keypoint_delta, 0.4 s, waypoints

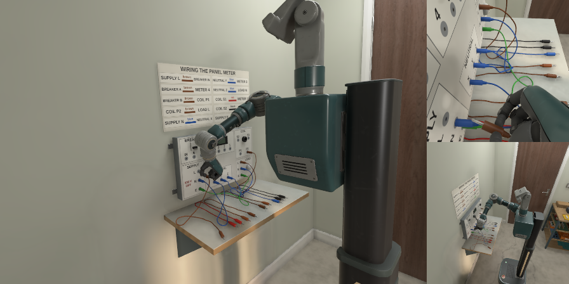R -52 316 974, -51 81 29, 83 38 41, 1, tips 19 35 106, 20 56 108, 6 45 63, -10 43 56, -22 42 51. Base. Camera 474, -1 15 99, 100 6 0

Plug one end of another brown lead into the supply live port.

R498504526489496481478492483t502513493i501489493m500500500r500500500l501499500 B500500500
